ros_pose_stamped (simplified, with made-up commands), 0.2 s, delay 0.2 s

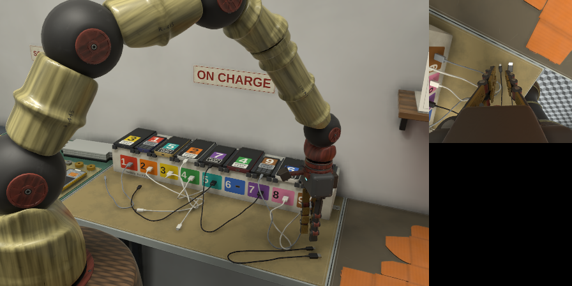R 470 -467 62, 2 -3 -100, -94 -33 0, 23. Base. Camera -448 -409 682, 89 20 -40, 23 -97 3
pose: {position: {x: 0.4698, y: -0.4666, z: 0.0619}, orientation: {x: 0.815, y: -0.579, z: 0.017, w: 0.009}}
gripper: {position: 0.0228}
base: {forward: 0.0000, left: 0.0000, turn_left: 0.000}

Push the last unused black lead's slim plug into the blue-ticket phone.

pose: {position: {x: 0.4711, y: -0.4678, z: 0.0216}, orientation: {x: 0.819, y: -0.574, z: 0.010, w: 0.007}}
gripper: {position: 0.0158}
base: {forward: 0.0002, left: 0.0000, turn_left: 0.001}
